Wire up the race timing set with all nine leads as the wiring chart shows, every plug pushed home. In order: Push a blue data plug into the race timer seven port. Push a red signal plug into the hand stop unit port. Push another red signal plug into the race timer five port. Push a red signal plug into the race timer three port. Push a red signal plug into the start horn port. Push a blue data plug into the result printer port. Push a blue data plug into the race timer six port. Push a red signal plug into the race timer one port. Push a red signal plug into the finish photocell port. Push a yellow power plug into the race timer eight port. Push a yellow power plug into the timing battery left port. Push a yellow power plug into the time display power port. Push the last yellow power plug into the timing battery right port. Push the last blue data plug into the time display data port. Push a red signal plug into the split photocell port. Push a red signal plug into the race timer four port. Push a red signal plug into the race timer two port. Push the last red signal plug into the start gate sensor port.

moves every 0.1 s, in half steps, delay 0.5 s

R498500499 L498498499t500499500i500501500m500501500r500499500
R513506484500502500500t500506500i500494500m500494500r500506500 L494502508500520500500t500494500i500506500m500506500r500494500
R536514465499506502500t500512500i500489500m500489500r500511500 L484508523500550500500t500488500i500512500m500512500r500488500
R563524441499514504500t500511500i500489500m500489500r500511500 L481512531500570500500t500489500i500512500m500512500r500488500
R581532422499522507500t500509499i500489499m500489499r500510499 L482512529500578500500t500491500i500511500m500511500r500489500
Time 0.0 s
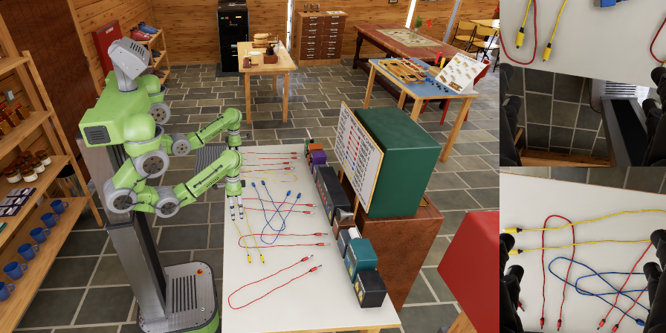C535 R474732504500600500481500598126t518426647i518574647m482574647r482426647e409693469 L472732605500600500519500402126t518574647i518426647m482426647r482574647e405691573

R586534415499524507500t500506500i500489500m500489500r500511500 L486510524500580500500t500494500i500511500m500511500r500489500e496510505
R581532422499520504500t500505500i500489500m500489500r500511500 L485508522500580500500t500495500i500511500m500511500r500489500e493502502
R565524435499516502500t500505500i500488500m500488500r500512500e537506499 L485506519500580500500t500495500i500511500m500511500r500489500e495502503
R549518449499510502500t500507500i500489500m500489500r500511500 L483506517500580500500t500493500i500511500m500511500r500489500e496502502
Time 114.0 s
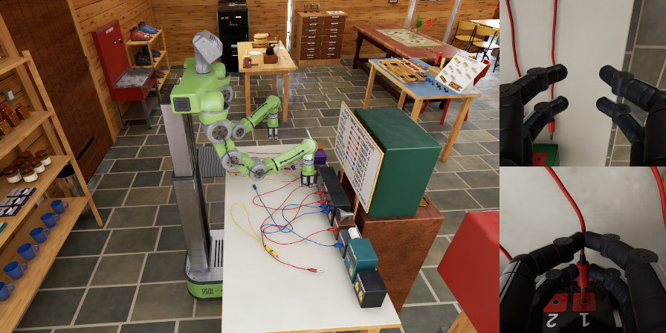C535 R571768583502600500497500600000t518497645i518506646m482511645r482489646e499718556 L530753695500600500496500600030t518523647i518477647m482477647r482523647e471714651

hold
R508498499
R517498498
R524498499
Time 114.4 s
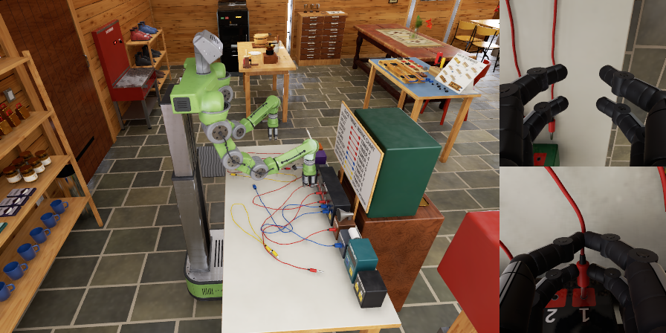C535 R573768583503600500498500600000t518497645i518506646m482511645r482489646e500718556 L530753695500600500496500600030t518523647i518477647m482477647r482523647e471714651

R528496500
R526498500
R528498497m500456466
R527498499
R526498500
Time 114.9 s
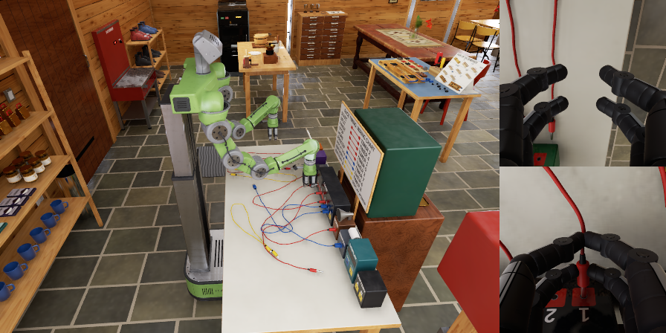C535 R573768583502600500498500600000t518497645i518506646m482511645r482489646e501717556 L530753695500600500496500600030t518523647i518477647m482477647r482523647e471714651

R521498499
R521496499
hold
hold
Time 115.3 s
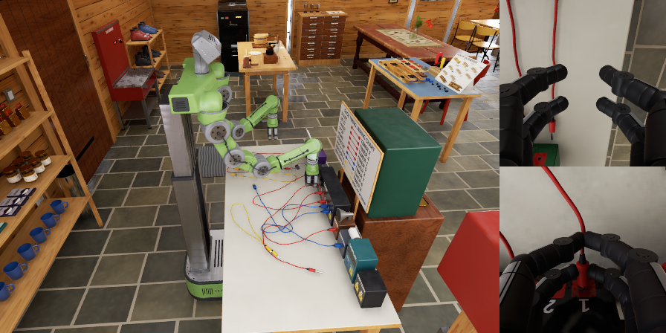C535 R577767583502600500498500600000t518497645i518506646m482511645r482489646e504715557 L530753695500600500496500600030t518523647i518477647m482477647r482523647e471714651

hold
R507496498
R494496498
R493498499
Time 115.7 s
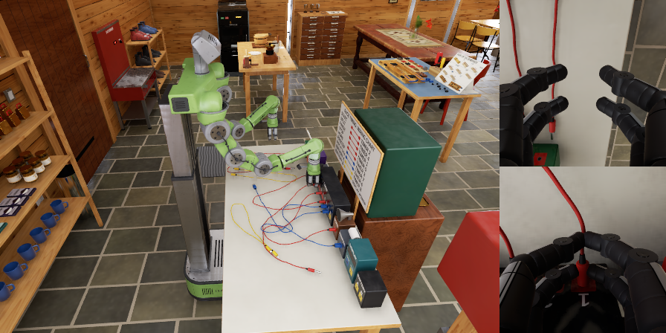C535 R578767584501600500498500600000t518497645i518506646m482511645r482489646e506714557 L530753695500600500496500600030t518523647i518477647m482477647r482523647e471714651

hold
hold
hold
hold
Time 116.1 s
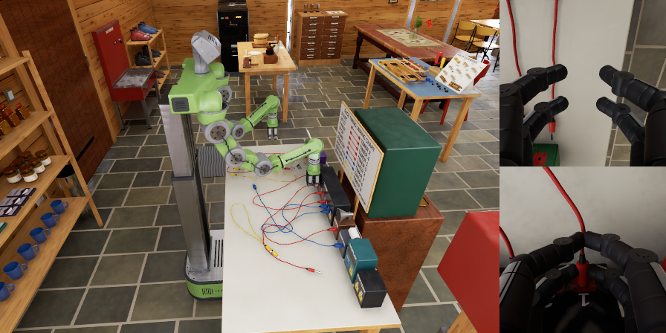C535 R578767583502600500498500600000t518497645i518506646m482511645r482489646e506714557 L530753695500600500496500600030t518523647i518477647m482477647r482523647e471714651

hold
R498498499t500527480i500460468m500459471r500543469
R501498498t500510492i500479486m500477487r500524486
Rt500488500i500506498m500502499r500499498
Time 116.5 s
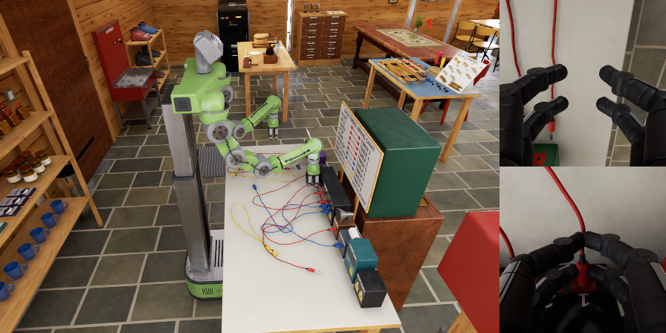C535 R578767583503600500498500600000t518497645i518506646m482511645r482489646e504715557 L531753695499600500496500600030t518523647i518477647m482477647r482523647e471714651

Rt500481502i500517501m500512502r500489501
R500496500t500480502i500520502m500513501r500487500
R498496499t500488501i500514502m500513501r500488501
R497492497t500497500m500505500r500495500
R495486496i500501500m500501500r500500501
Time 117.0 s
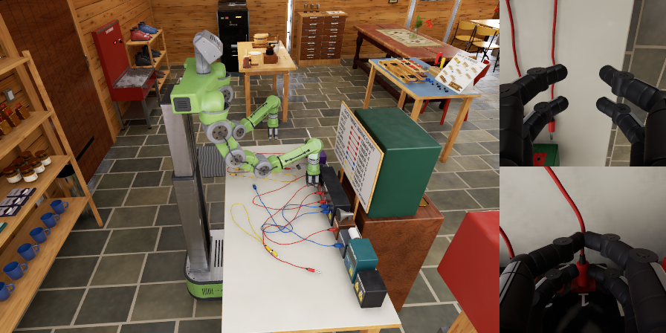C535 R578767584502600500498500600000t518496645i518506646m482511645r482488646e504715557 L530753695500600500496500600030t518523647i518477647m482477647r482523647e471714651

R492468491m500498500
R486456476r500501500
R479456437
R475468397
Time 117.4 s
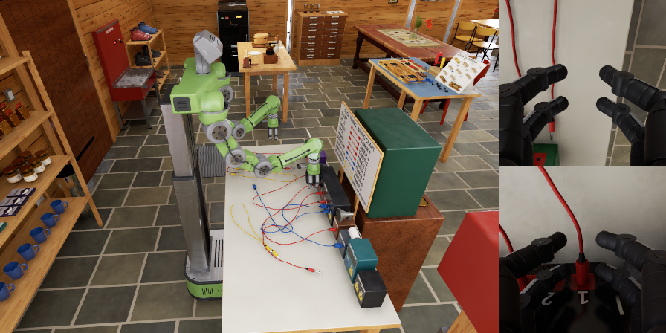C535 R578767584503600500498500600030t518476646i518522646m482523646r482477646e505715557 L530753695500600500496500600030t518523647i518477647m482477647r482523647e471714651

R475484375500498503500
R476496367499496504500
R475502365
R477504366497498503500
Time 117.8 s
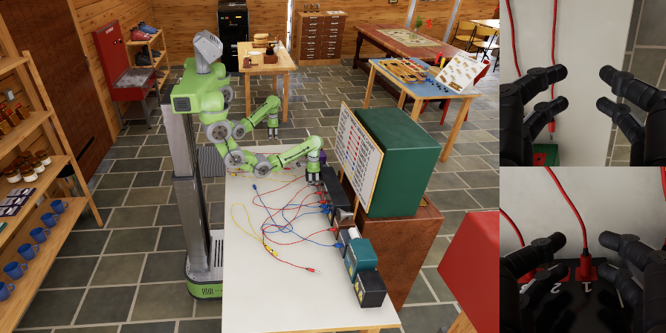C535 R577761582503600500497500600031t518477646i518523646m482523646r482477647e504714556 L530753695500600500496500600030t518523647i518477647m482477647r482523647e471714651

R478504364499496504500
R477502366499496504500
R475502365497496503500
R477502366496496505500
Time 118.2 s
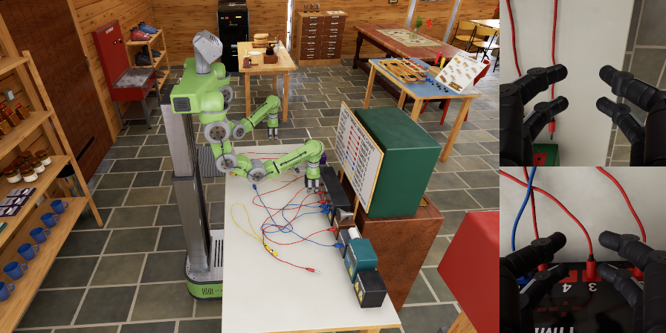C535 R572757558502600501496499600031t518477646i518523646m482523646r482477646e498717546 L530753695500600500496500600030t518523647i518477647m482477647r482523647e471714651

R477502366498496506500
R477502366499496504500
R477502366497496503500
R477502366497496503500
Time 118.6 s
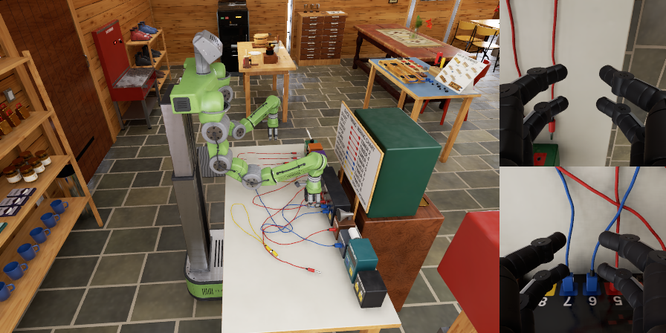C535 R567758531500600501494499600031t518477646i518523646m482523646r482477646e494717536 L530753695500600500496500600030t518523647i518477647m482477647r482523647e471714651

R479500367497496503500
R477500369497496503500
R477502369
R479504373497498500500
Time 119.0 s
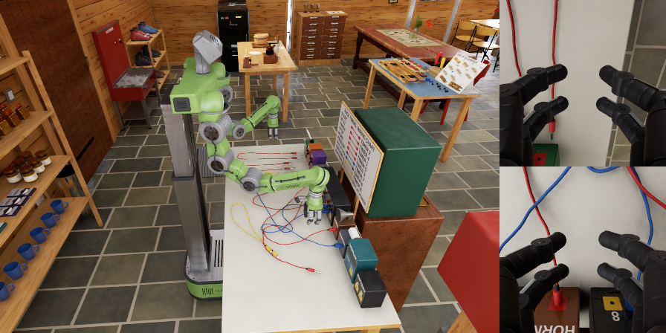C535 R563758503497600501491499600031t518477646i518523646m482523646r482477646e494715527 L530753695500600500496500600030t518523647i518477647m482477647r482523647e471714651

R481508387497498500500
R483516407497498500500
R489528437
R495534468
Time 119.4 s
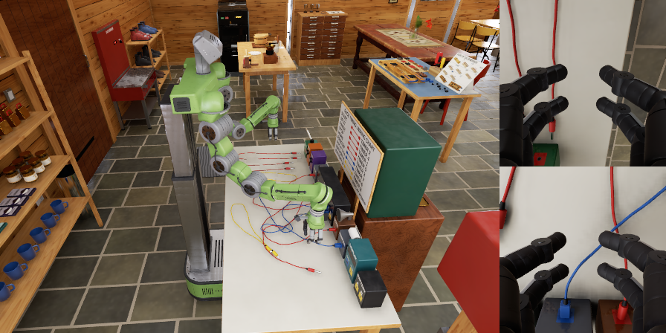C535 R557759472494600500488499599031t518477646i518523646m482523646r482477646e498710511 L530753694500600500496500600030t518523647i518477647m482477647r482523647e471714651

R499524492
R500508500
hold
hold
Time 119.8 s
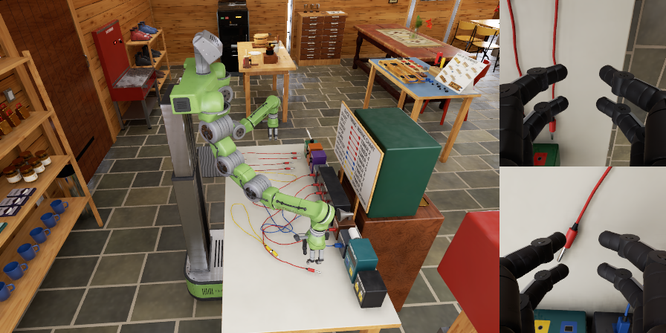C535 R553762450493600500486499599031t518477646i518523646m482523646r482477646e500705500 L530753694500600500496500600030t518523647i518477647m482477647r482523647e471714651

hold
hold
R497498503
R498498506
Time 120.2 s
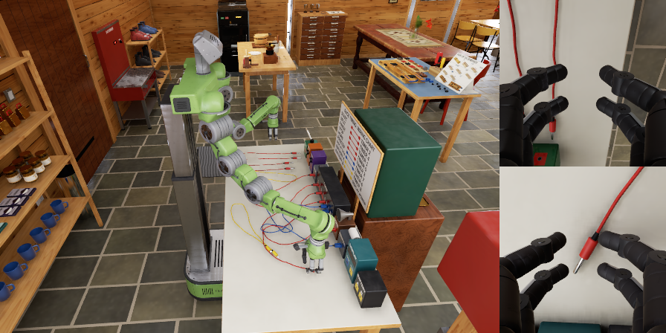C535 R553766447493600499486500599031t518477646i518523646m482523646r482477646e500706499 L530753694500600500496500600030t518523647i518477647m482477647r482523647e471714651

hold
hold
hold
R491498505500516500500
R486498512500534500500
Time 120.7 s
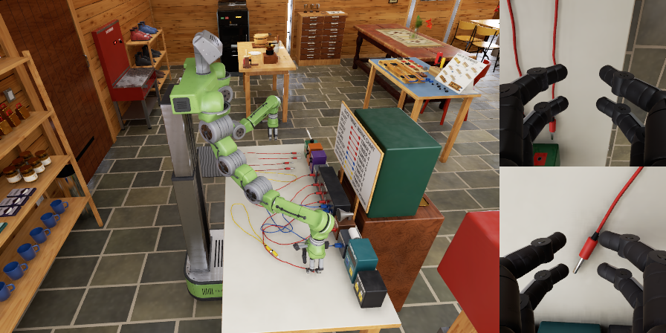C535 R553766447494600499486500599031t518477646i518523646m482523646r482477646e500706500 L530753694500600500496500600030t518523647i518477647m482477647r482523647e471714651

R486498512500548500500
R490498510502552501500
R490498510502548501500
R488498511499538502500
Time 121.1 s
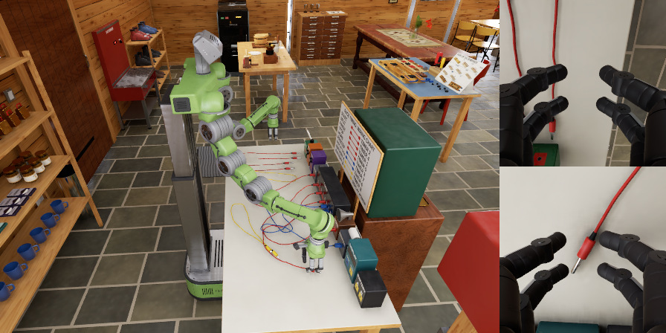C535 R553766448494600499486500599031t518477646i518523646m482523646r482477646e500706500 L530753694500600500496500600030t518523647i518477647m482477647r482523647e471714651

R490498510500522500500
R493498505500508500500
hold
R499498502
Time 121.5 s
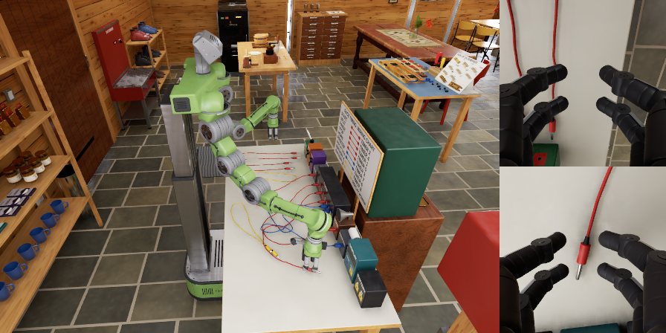C535 R551766450493600501516500599031t518477646i518523646m482523646r482477646e498708501 L530753694500600500496500600030t518523647i518477647m482477647r482523647e471714651

R499502502t500502500i500498500m500498500r500502500
R499520502t500504500i500496500m500496500r500504500
R500538500501502498500t500504500m500496500r500504500
R500542500t500504500i500496500m500496500r500504500
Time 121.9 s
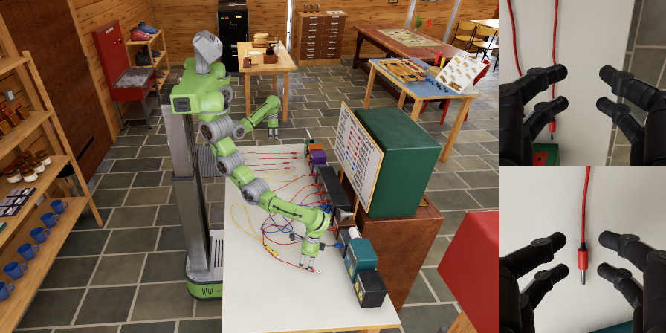C535 R550766451493600502534500594031t518477646i518523646m482523646r482477646e497710502 L530753694500600500496500600030t518523647i518477647m482477647r482523647e471714651

R499534502t500504500i500496500m500496500r500504500
R499522502t500504500i500496500m500496500r500504500
R499514502t500504500i500496500m500496500r500504500
Rt500504500i500496500m500496500r500504500
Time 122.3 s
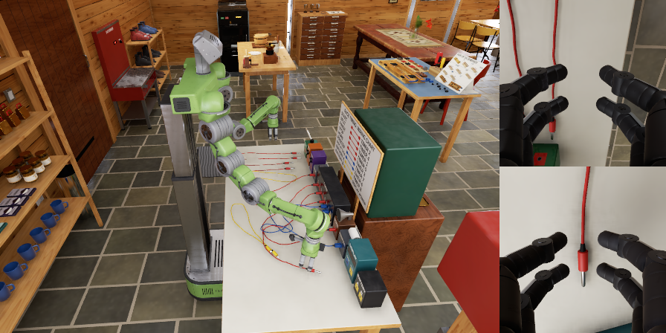C535 R550768451493600502534500594027t518479646i518522646m482522646r482478646e497710502 L530753694500600500496500600030t518523647i518477647m482477647r482523647e471714651

Rt500504500i500496500
Rt500504500i500496500m500496500r500504500
Rt500504500i500496500r500504500
Rt500504500i500496500m500496500
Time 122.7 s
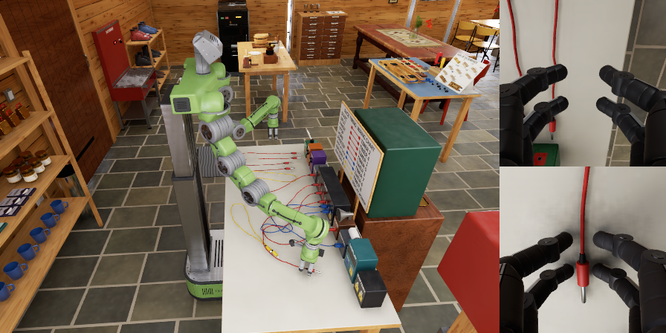C535 R550775451494600503535500594018t518484646i518517646m482517646r482483646e497711502 L530753694500600500496500600030t518523647i518477647m482477647r482523647e471714651

Rt500504500i500496500m500501500r500499500
Rt500504500i500496500m500501500r500498500
Rt500504500i500496500
Rt500504500i500496500
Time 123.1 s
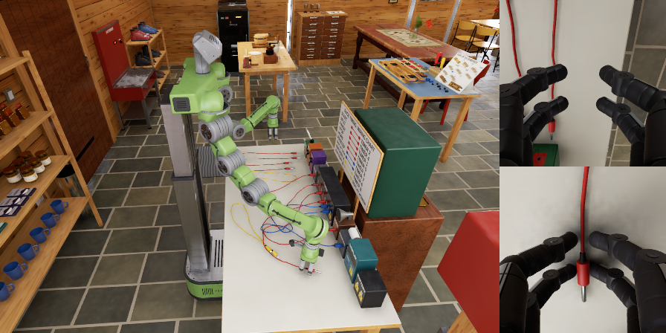C535 R550775451494600502535500594008t518489646i518513646m482514646r482486646e497711502 L530753695500600500496500600030t518523647i518477647m482477647r482523647e471714651

Rt500505500i500495500m500502501r500498501
Rt500505500i500494500
Ri500493499
Rt500508496i500489495m500493498r500506498
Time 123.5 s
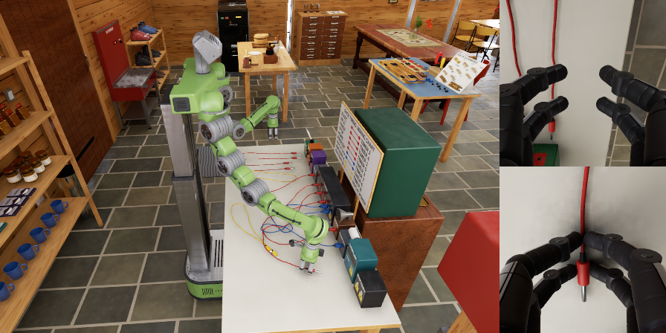C535 R550775451495600502535500594000t518494646i518509646m482514646r482486646e497711502 L530753695500600500496500600030t518523647i518477647m482477647r482523647e471714651

Rt500522487i500470481m500473487r500526487
Rt500533476i500456464m500459473r500541473
R494508501t500536472i500452458m500456467r500544468
hold
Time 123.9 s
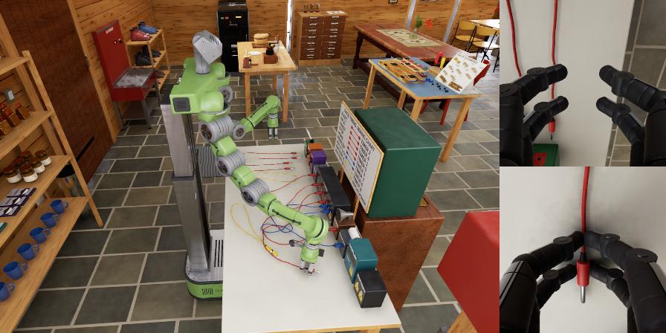C535 R550775451494600502535500594000t518496648i518507648m482514646r482486646e497711502 L530753695500600500496500600030t518523647i518477647m482477647r482523647e471714651

Rt500535473m500457468
hold
hold
R494498501
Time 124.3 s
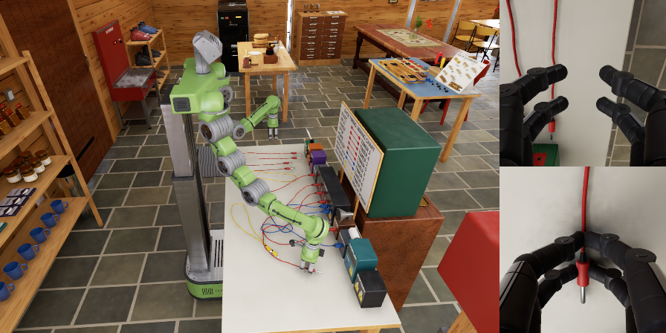C535 R550775451494600503535499594000t518497647i518507647m482511645r482489645e497711502 L530753695500600500496500600030t518523647i518477647m482477647r482523647e471714651

R494486501
R496456499
R497422500
R499390504500498500500
R498372512500494500500
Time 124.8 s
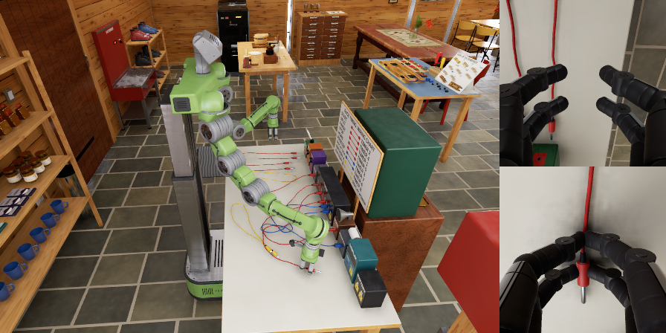C535 R550775451494600503535499594000t518498647i518507647m482511645r482489645e497711502 L530753695500600500496500600030t518523647i518477647m482477647r482523647e471714651

R498370537498494499500
R498388570498494499500
R497424606498492496500
R496458630497490495500
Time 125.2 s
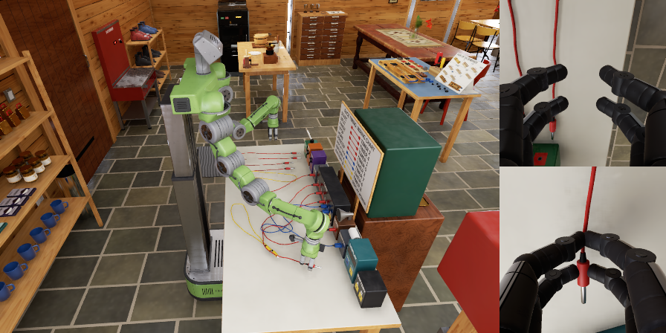C535 R550765451494600503535500594000t518498647i518507647m482511645r482489645e497710502 L530753694500600500496500600030t518523647i518477647m482477647r482523647e471714651

R497478641496490492500
R504484642498490493500
R514490639499488494500
R522492638502488494500
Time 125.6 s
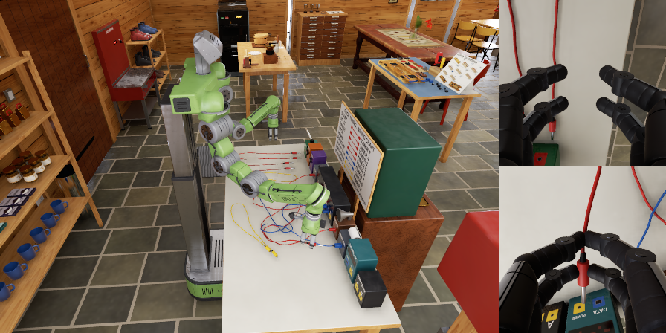C535 R550739464496600500530501595000t518498647i518507647m482511645r482489645e495702509 L530753694500600500496500600030t518523647i518477647m482477647r482523647e471714651

R525492638502488494500
R524492640503488493500
R519492639505488494500
R511490640505488494500
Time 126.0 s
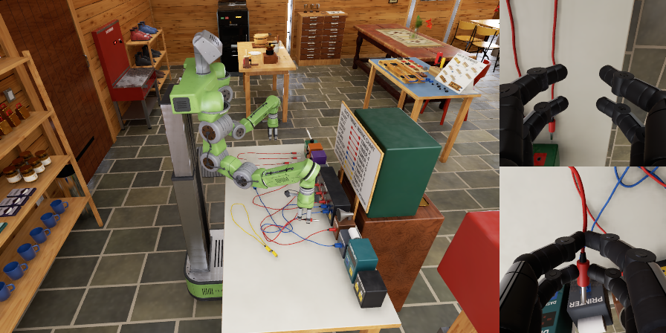C535 R551736493502600496523503597000t518498647i518507647m482511645r482489645e486704525 L530753695500600500496500600030t518523647i518477647m482477647r482523647e471714651

R488490639505488494500
R466492637506488492500
R453492634508488493500
R450490632508488493500
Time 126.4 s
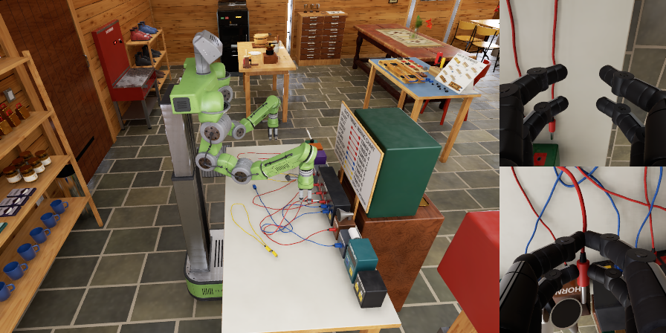C535 R556735518507600497516502599000t518498647i518507647m482511645r482489645e484705532 L530753695500600500496500600030t518523647i518477647m482477647r482523647e471714651

R457490633508488496500
R466492635510490498500
R479490637510492498500
R486490635508492499500
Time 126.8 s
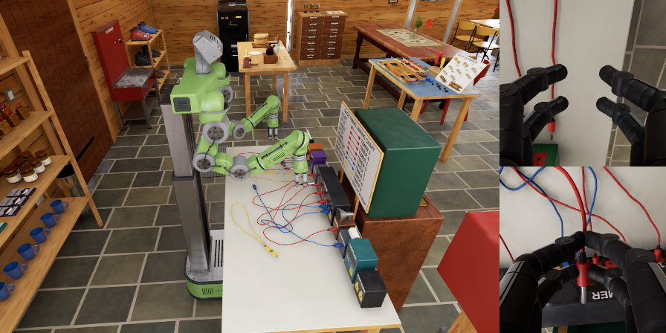C535 R554733546512599501507499600000t518498647i518507647m482511645r482489645e479706540 L530753695500600500496500600030t518523647i518477647m482477647r482523647e471714651

R489490625506492502500
R490492608506494502500
R492492583506496502500
R494492562505498504500
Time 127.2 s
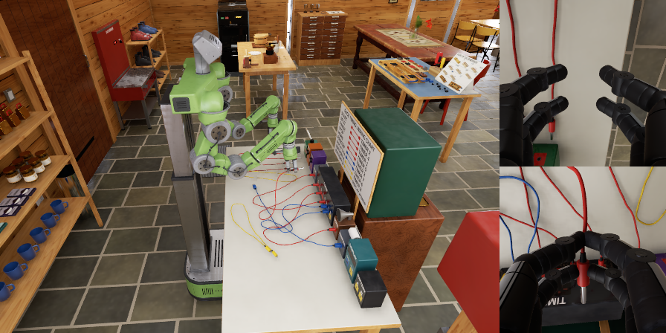C535 R546731574515599506500494600000t518498647i518507647m482511645r482489645e475708545 L530753695500600500496500600030t518523647i518477647m482477647r482523647e471714651

R496496533
hold
hold
hold
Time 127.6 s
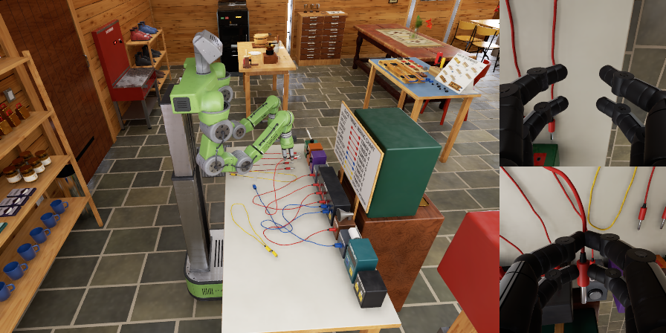C535 R545729598513599510495491599000t518498647i518507647m482511645r482489645e480707554 L530753695500600500496500600030t518523647i518477647m482477647r482523647e471714651

R497498497501500498500
hold
B501505500
B504516500
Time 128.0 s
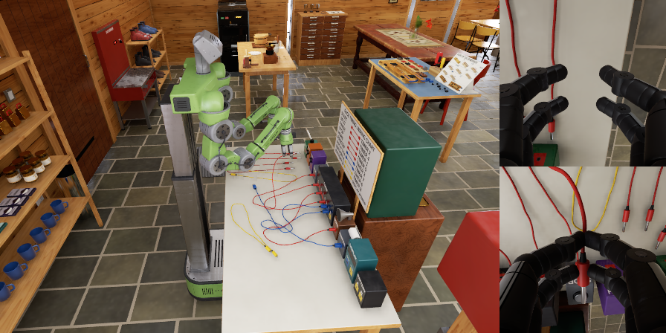C535 R544729605511599511495490599000t518498647i518507647m482511645r482489645e483706559 L530753695500600500496500600030t518523647i518477647m482477647r482523647e471714651

B507530501
B509540501
B510544502
B510541501
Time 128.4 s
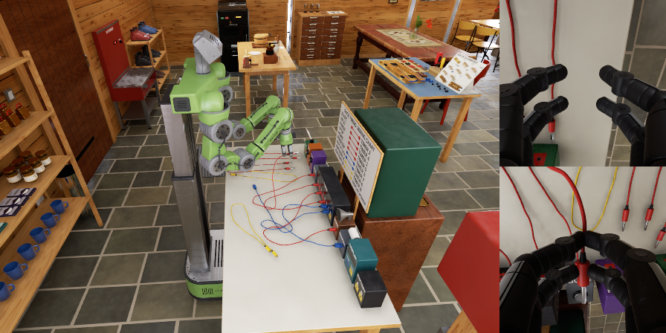C535 R544729605512599511495489599000t518498647i518507647m482511645r482489645e483707558 L530753695500600500496500600030t518523647i518477647m482477647r482523647e471714651

B507531501
B503515500
hold
hold
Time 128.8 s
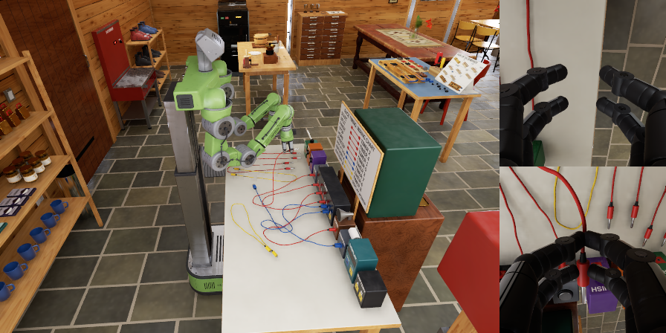C535 R547729617512599512495489599000t518498647i518507647m482511645r482489645e485707569 L533753707500600500496500600030t518523647i518477647m482477647r482523647e473714662

R498496490
hold
hold
hold
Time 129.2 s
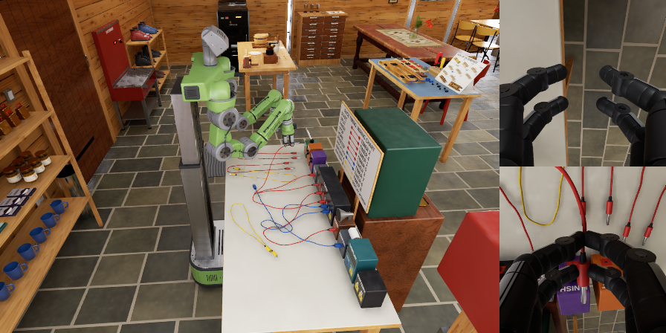C535 R549729631512599511494490599000t518498647i518507647m482511645r482489645e487707582 L535754721499600499495501600030t518523647i518477647m482477647r482523647e475714675

hold
hold
hold
hold
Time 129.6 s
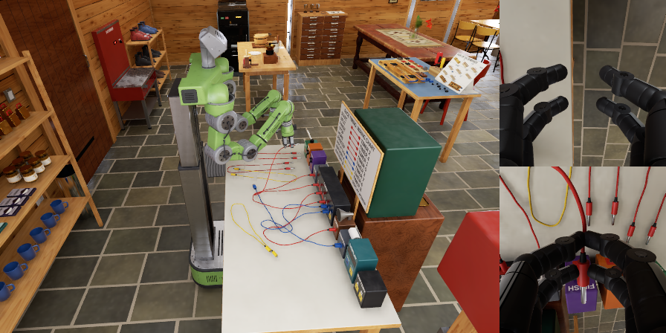C535 R548729627512599512495489599000t518498647i518507647m482511645r482489645e487706582 L534753717500600500496500600030t518523647i518477647m482477647r482523647e475714675

hold
hold
R512534502490500512500
R524570499481500523500e541482523
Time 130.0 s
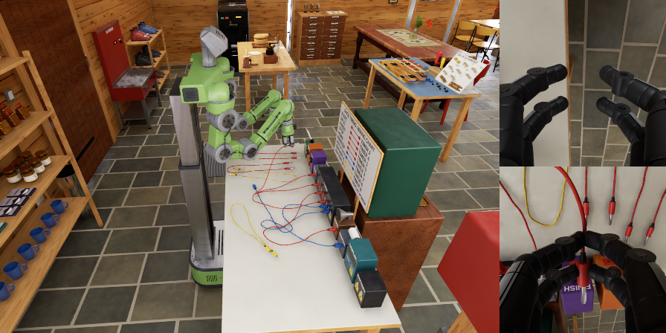C535 R548729629512599512494489599000t518498647i518507647m482511645r482489645e487706582 L534753719500600500495500600030t518523647i518477647m482477647r482523647e475714675

R538604494481500523500e544496522
R546620494489502514500e534516512
R548622495
R544604497
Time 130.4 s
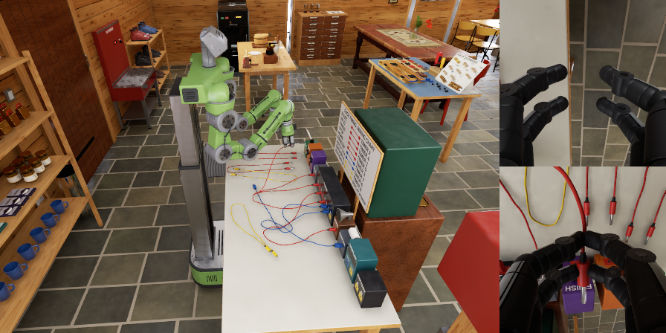C535 R549729629511599511495490599000t518498647i518507647m482511645r482489645e488706582 L534753719500600500495500600030t518523647i518477647m482477647r482523647e475714675

R541578497
R535554498
R521526499
R508508499
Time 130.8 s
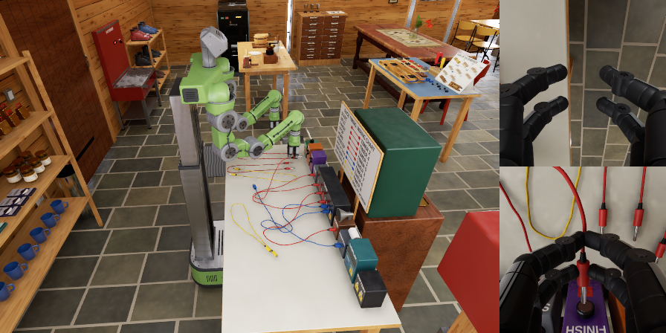C535 R557752628496600499496501600000t518498647i518507647m482511645r482489645e496706586 L534754719500600500495500600030t518523647i518477647m482477647r482523647e475714675

hold
hold
hold
hold
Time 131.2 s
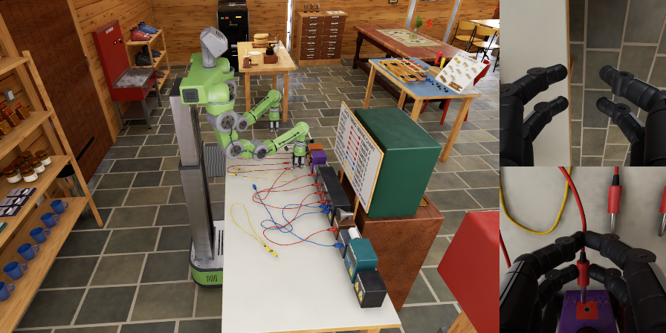C535 R565767628496600499496501600000t518498647i518507647m482511645r482489645e502711588 L534753719500600500495500600030t518523647i518477647m482477647r482523647e475714675

R498500496
hold
hold
hold
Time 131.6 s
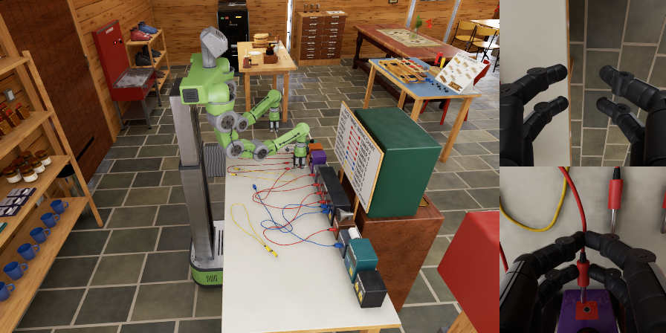C535 R565767628497600500496500600000t518498647i518507647m482511645r482489645e502711588 L534753719500600500495500600030t518523647i518477647m482477647r482523647e475714675

R507498501502498501500
R516500505502496501500
R516500505
R509500502
R507498498
R507498498
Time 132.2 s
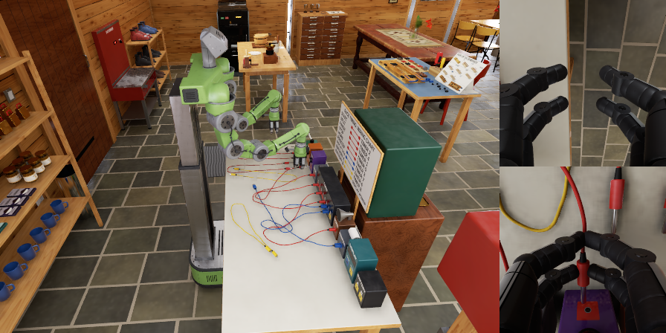C535 R565768628497600500496500600000t518498647i518507647m482511645r482489645e502711588 L534753719500600500495500600030t518523647i518477647m482477647r482523647e475714675

R510496498
R511496499
hold
Rr500542469
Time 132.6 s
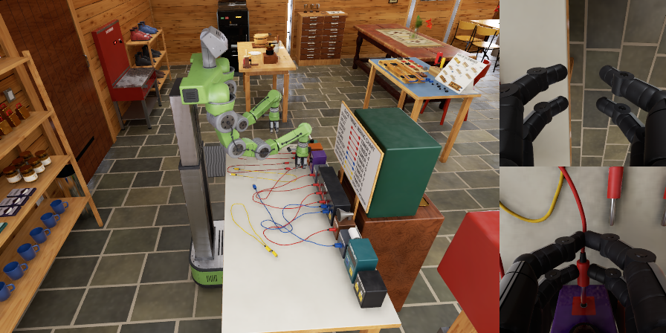C535 R569768629497600500494500600000t518498647i518507647m482511645r482489645e504710589 L534753719500600500495500600030t518523647i518477647m482477647r482523647e475714675

hold
hold
R507496498
R517496498
